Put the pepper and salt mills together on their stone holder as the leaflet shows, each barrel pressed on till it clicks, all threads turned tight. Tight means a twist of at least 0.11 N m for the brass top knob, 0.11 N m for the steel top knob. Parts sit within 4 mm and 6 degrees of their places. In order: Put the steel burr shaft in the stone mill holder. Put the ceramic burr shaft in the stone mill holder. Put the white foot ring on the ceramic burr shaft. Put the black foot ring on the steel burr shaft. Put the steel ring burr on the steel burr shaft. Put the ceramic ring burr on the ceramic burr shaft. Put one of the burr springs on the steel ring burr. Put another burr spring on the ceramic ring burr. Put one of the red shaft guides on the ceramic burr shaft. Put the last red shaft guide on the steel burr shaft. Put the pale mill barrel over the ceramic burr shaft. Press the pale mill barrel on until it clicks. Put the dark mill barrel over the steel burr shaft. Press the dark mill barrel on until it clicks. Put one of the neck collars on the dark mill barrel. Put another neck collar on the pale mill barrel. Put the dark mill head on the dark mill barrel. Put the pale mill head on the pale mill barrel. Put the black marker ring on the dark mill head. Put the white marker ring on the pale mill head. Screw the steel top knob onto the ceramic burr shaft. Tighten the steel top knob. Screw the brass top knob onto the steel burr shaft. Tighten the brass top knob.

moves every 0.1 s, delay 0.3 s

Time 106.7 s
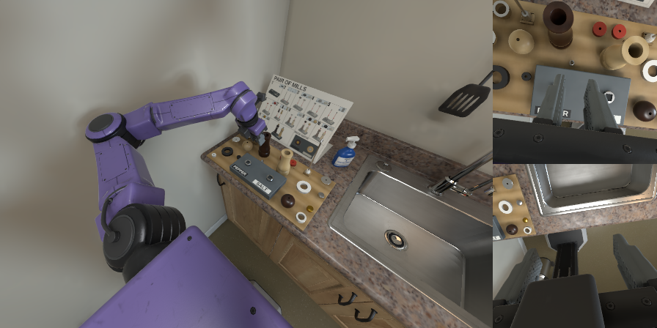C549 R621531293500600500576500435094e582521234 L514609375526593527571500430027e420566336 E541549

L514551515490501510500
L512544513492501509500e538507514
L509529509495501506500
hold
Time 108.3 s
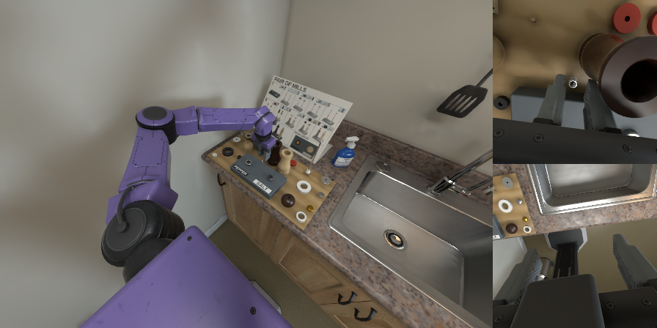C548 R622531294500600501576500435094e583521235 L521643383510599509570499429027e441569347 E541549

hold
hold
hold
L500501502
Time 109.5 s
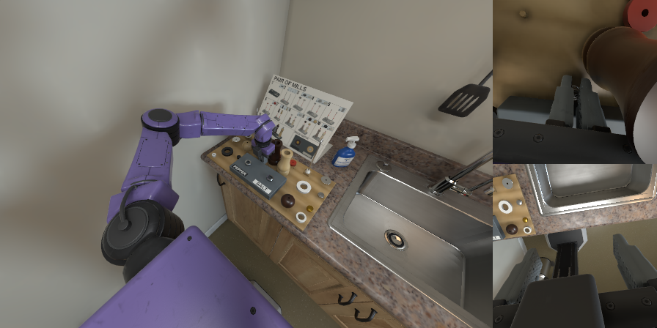C549 R621531293500600500576500435094e582521234 L521646383509599508570500429011e442570346 E541549

L484456501
L471453503
L455463505500500500500
L443477507
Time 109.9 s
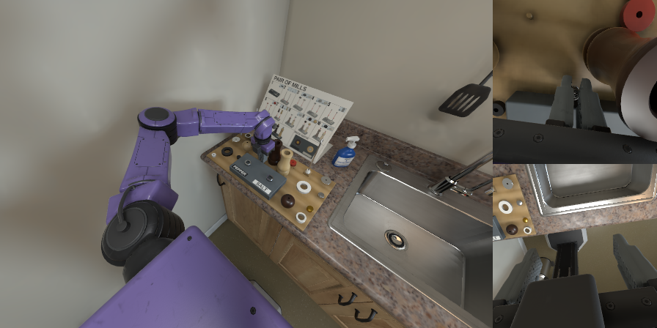C549 R621532293500600500576500435094e582521234 L519638383509599509570500429011e439567345 E541549

L436496505500499500500
L434510503500498501500
L435520499
L438525496499500501500
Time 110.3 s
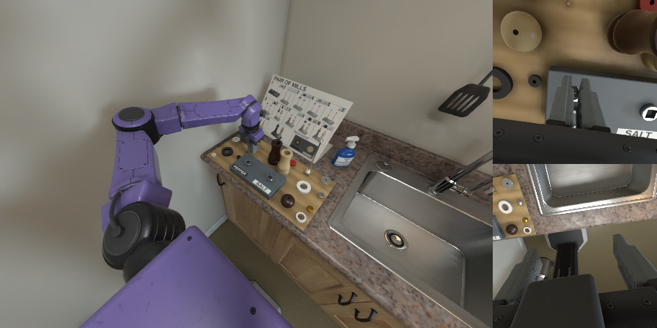C549 R621532293500600500576500435094e582521234 L503628385510599509570500429011e425567339 E541549

L447531496
L458536497500501500500
L473534499500501500500
L485527499
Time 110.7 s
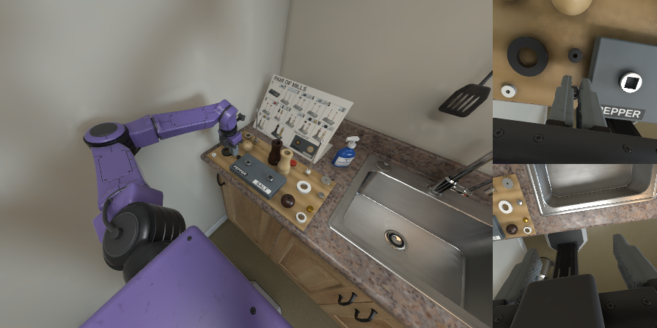C549 R621531293500600500576500435094e582521234 L483636384509599509571500429011e410573330 E541549

L495516500
L499507500
hold
hold
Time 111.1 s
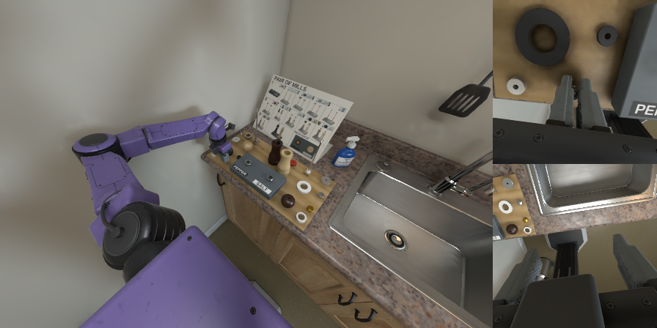C549 R621531293500600500576500435094e582521234 L476645384509599509570500429011e407576326 E541549

hold
L500500500500500500515
hold
hold
hold
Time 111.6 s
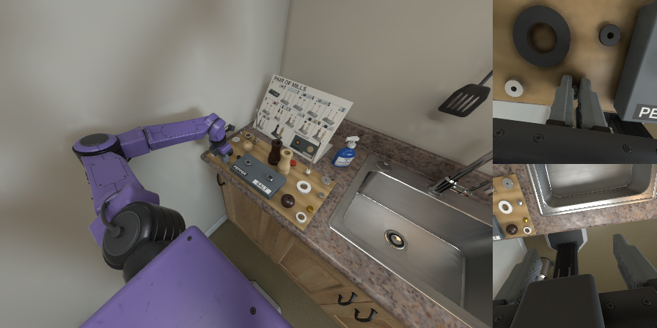C549 R621531293500600500576500435094e582521234 L476646384509599509570500429011e407576326 E541549

L502493502502501498504
L506480506505502495500
L513468514509503491500
L522460524512504487500
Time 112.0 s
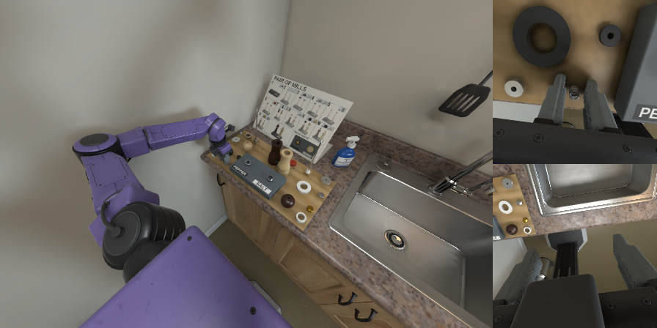C549 R621531293500600500576500435094e582521234 L476646384509599509570500429030e407576326 E541549

L529461532514505484500
L535466537515507483500
L538474538514509483500
L538482538513511483500
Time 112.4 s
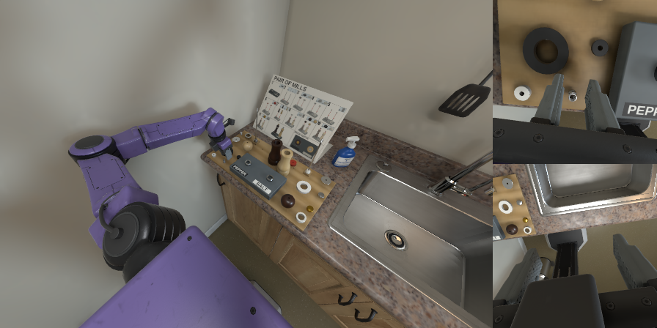C549 R621531293500600500576500435094e582521234 L480636389520596518567500426030e406576325 E541549

L539490537513512483500
L540499537512512482500
L540505538511511483500
L540508537510510485500
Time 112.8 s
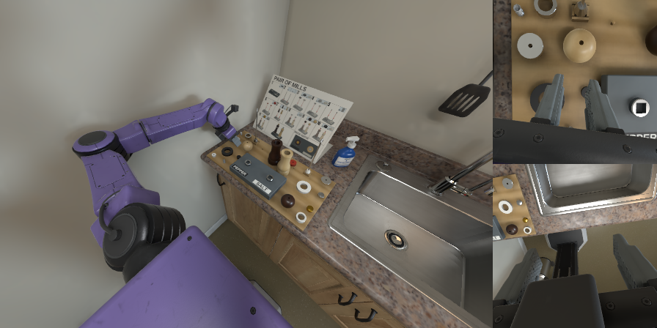C549 R621531293500600500576500435094e582521234 L492628401540587529559500419030e410574329 E541549

L532507530508508488500
L521504519
L509502508
hold
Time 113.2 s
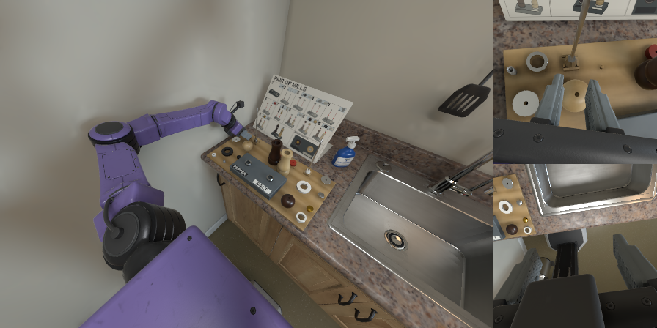C549 R621531293500600500576500435094e582521234 L506629413559574532548500412030e419571336 E541549

hold
hold
hold
hold
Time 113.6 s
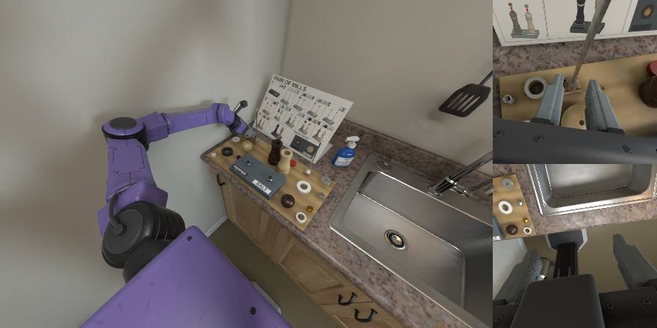C549 R621531293500600500576500435094e582521234 L509629417563571533546500411030e421571337 E541549

hold
hold
L500500499
hold
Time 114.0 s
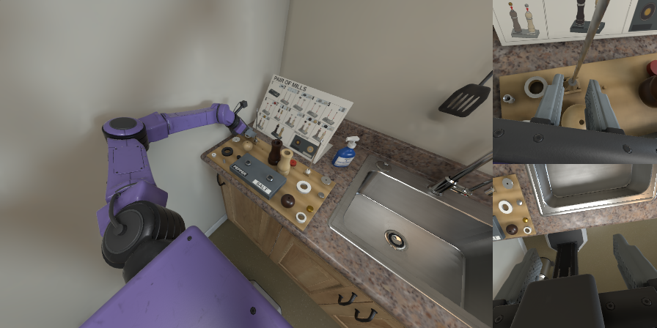C549 R621532293500600500576500435094e582521234 L509630417563571533546500411030e421571337 E541549

hold
L508508504e510504506
L515516508
L518519510
L516516509
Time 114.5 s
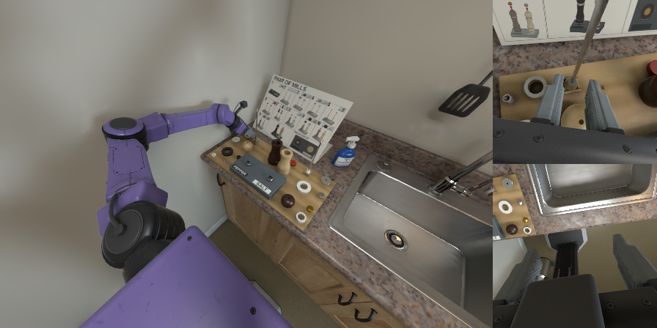C549 R621531293500600500576500435094e582521234 L509630416563571533546500411030e421571337 E541549

L510510505500500500500
hold
hold
hold
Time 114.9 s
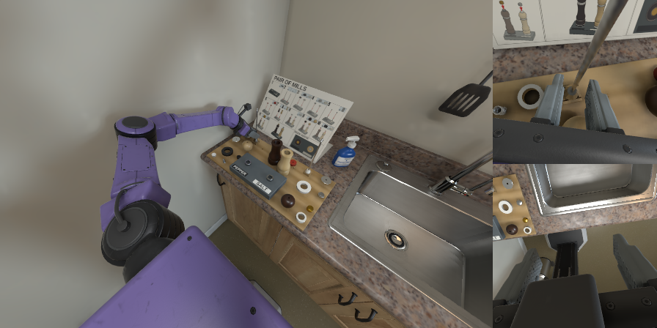C549 R621531293500600500576500435094e582521234 L514635419563571532546500411030e427572341 E541549

hold
hold
hold
L500499500
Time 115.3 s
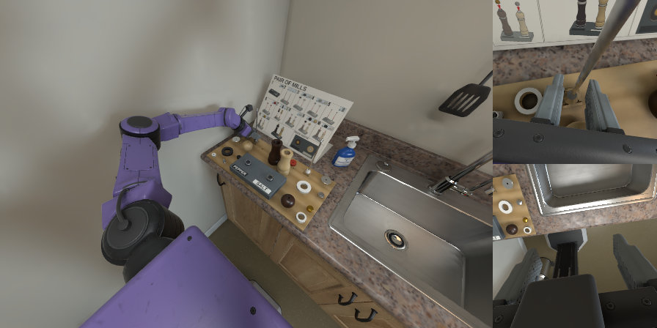C549 R621531293500600500576500435094e583521234 L515636420563571532546500411030e428573341 E541549

hold
L500498500
L500499500
hold
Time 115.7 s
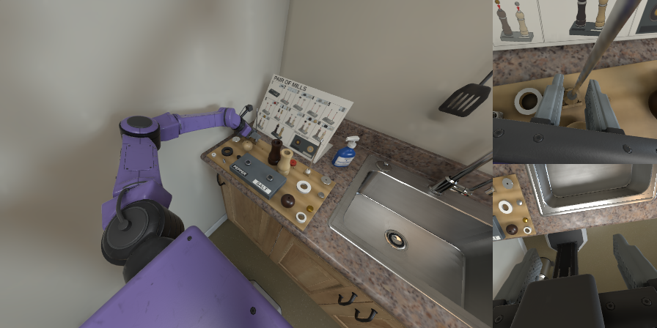C549 R621531293500600500576500435094e582521234 L515636420563571532546500411030e428573341 E541549

hold
L500500500500500500470
hold
hold
hold
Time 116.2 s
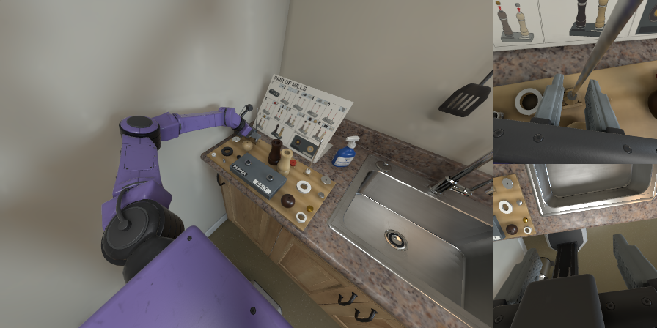C549 R621531293500600500576500435094e582521234 L515635420563571532546500411025e428573341 E541549

L500497499
L500485497
L500470492
L497460479
L495458464
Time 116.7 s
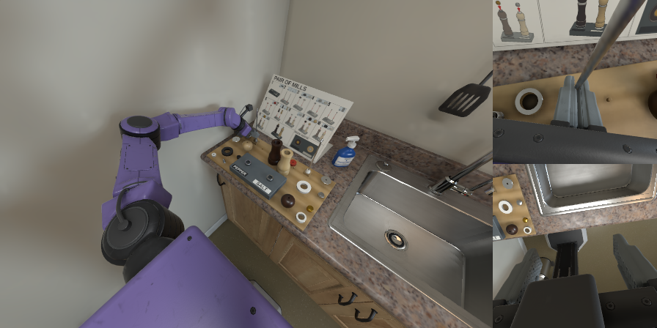C549 R621531293500600500576500435094e582521234 L515635420563571532546500411005e428572341 E541549

L491464451
L489472443
L488481439499500500500
L487488437
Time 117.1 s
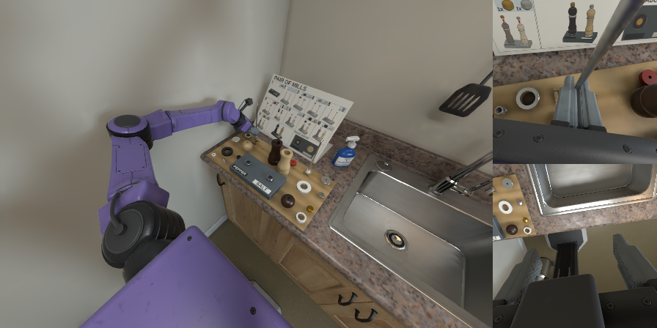C549 R621531293500600500576500435094e582521234 L514623412563571533546500411005e418570336 E541549

L486496436
L485504438500500500500
L485514446e474517466
L486521457e479513470
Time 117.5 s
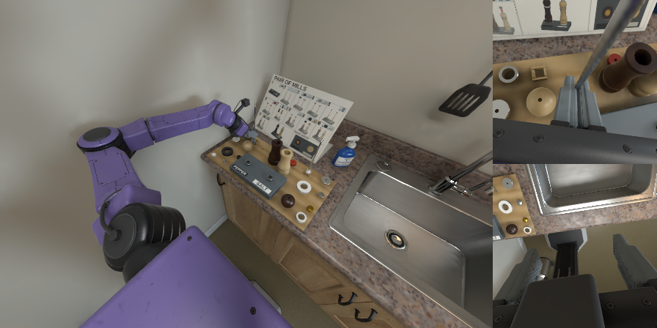C549 R621531293500600500576500435094e582521234 L510617393563571533546500411005e406576325 E541549

L490518473499501500500
L495511487
hold
hold
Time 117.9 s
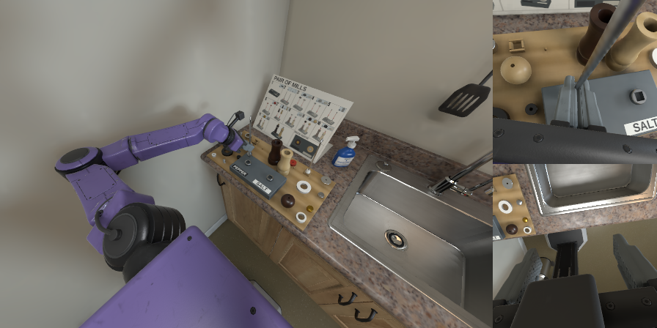C549 R621531293500600500576500435094e582521234 L505621376563570533546501411005e398582315 E541549

hold
hold
L499503500
L499507500
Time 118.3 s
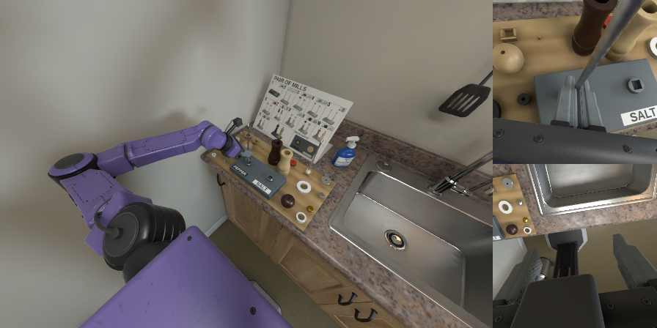C549 R621531293500600500576500435094e582521234 L504623374563571532546500411005e397582314 E541549

L500510500
L500510500
L500508500
hold
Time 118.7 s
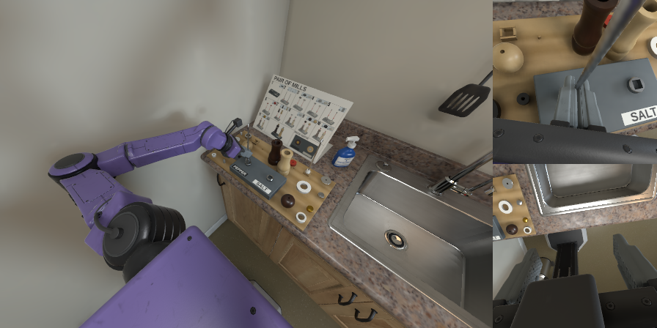C549 R621531293500600500576500435094e582521234 L504625374563571532546500411005e398582314 E541549

hold
hold
L500500499500500500525
hold
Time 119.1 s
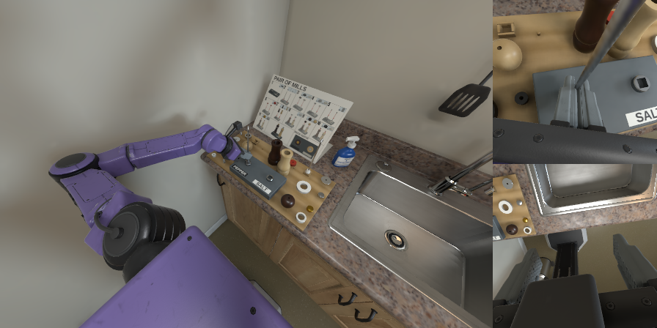C549 R621531293500600500576500435094e582521234 L504627374563571532546500411005e398582314 E541549

hold
hold
L498497499500500501500
L491487495500499502500
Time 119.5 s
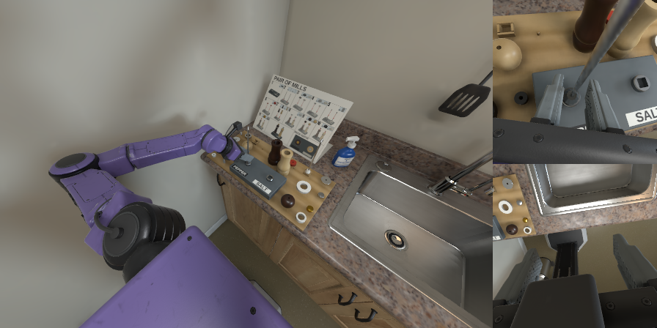C549 R621531293500600500576500435094e582521234 L504627374563571532546500411030e398582314 E541549

L482474490499498503500
L476459482498497504500
L479451475497497505500
L499451471498499504500
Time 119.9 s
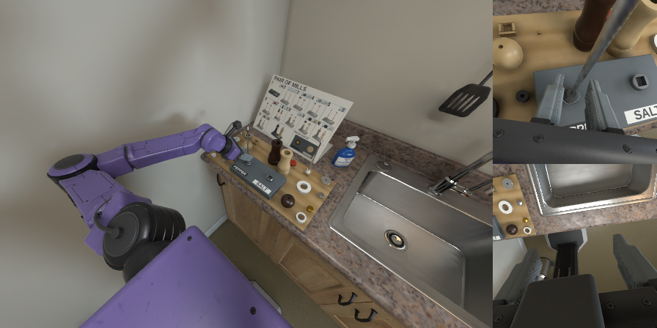C549 R621532293500600500576500435094e582521234 L502624373562572533547500411030e396583311 E541549

L523458470499502502500
L547470474500503499500
L561481479501501497500
L567491486503496495500
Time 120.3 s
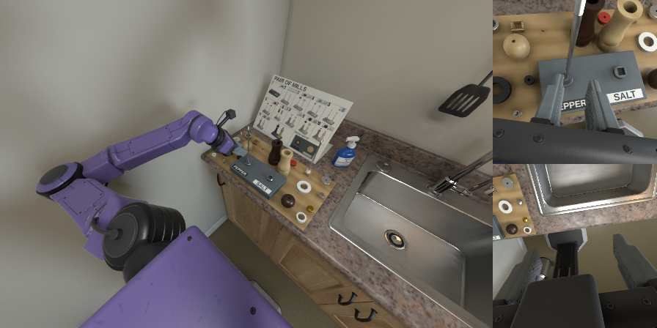C549 R621531293500600500576500435094e583521234 L500609365558575532548500412030e395583310 E541549

L569498490504490493500
L568506494504484493500
L566514495504480493500
L563521495504478494500e578471547
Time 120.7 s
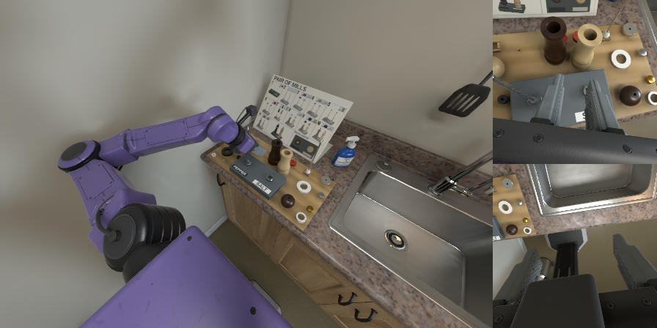C549 R621531293500600500576500435094e582521234 L520604359560572536551501414030e405575325 E541549

L560527494504476496500e587479542
L556532493503476497500e595486533
L553535493502475498500
L551538498500475499500
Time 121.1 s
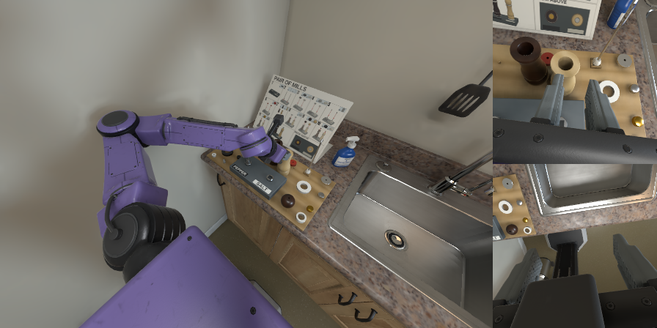C549 R621531293500600500576500435094e582521234 L541610358553567552570501428030e429565341 E541549

L550538503498476501500
L546535512496481502500
L540529518494486503500
L525519516495491502500
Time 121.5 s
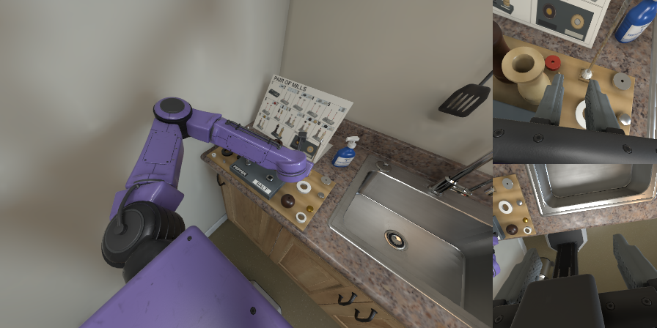C549 R621531293500600500576500435094e582521234 L558622357537566565587500450030e461563347 E541549

L512510510
hold
hold
hold
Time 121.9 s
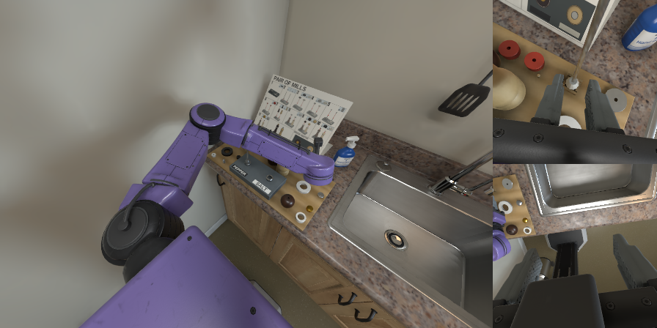C549 R621532293500600500576500435094e582521234 L568629362527571566593500462030e475567345 E541549

hold
L503509508
L506516515
L507519518
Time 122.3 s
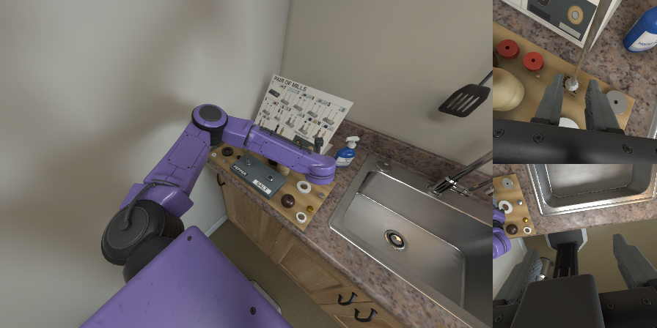C549 R621531293500600500576500435094e582521234 L569629362527571566593500462030e476567345 E541549

L506516515
L503510509
hold
L500501501
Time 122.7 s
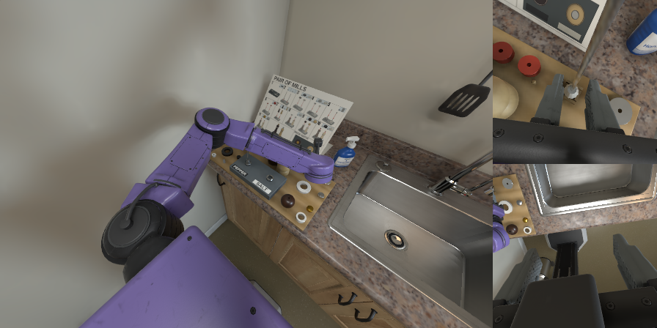C549 R621532293500600500576500435094e582521234 L570635367526571566593500462030e477570345 E541549

hold
hold
hold
L500500500500500500470
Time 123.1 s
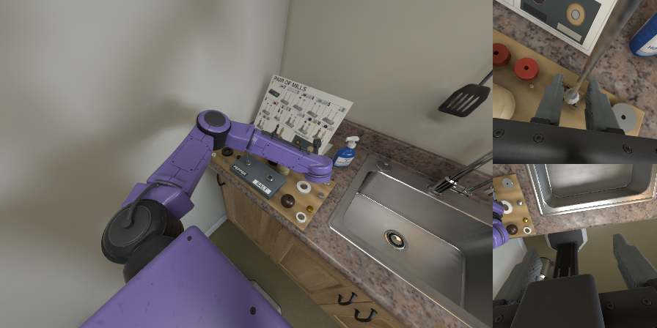C549 R621531293500600500576500435094e582521234 L571636368527571566593500462030e477571345 E541549

hold
hold
hold
L498492498500501500500
L496479496
